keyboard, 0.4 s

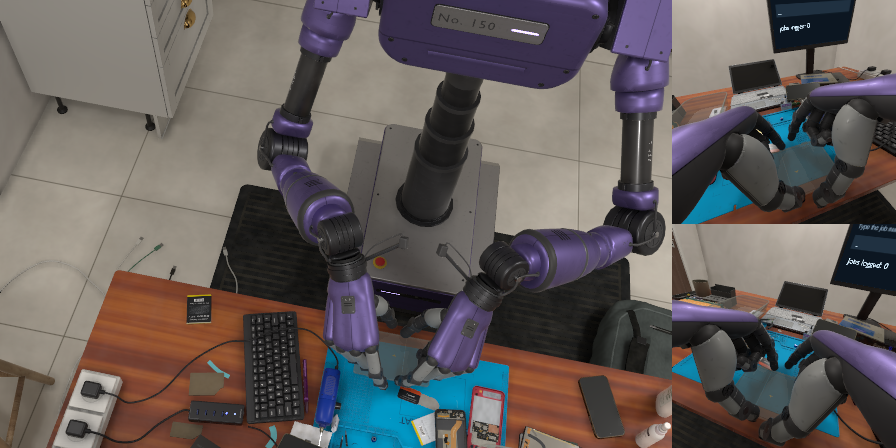R 232 1653 641, 44 89 -9, -17 -1 -98, 91, tips 26 2 218, 26 162 219, 11 76 130, -17 70 115, -37 68 104. L 279 1655 634, -48 87 7, 17 1 99, 64, tips 27 -20 218, 27 -144 220, 11 -76 130, -17 -71 116, -37 -69 105. Camera 1694, 6 85 52, 100 -7 0

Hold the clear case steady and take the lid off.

L> f1 x4 thumb -1 -4 0 index -1 4 0
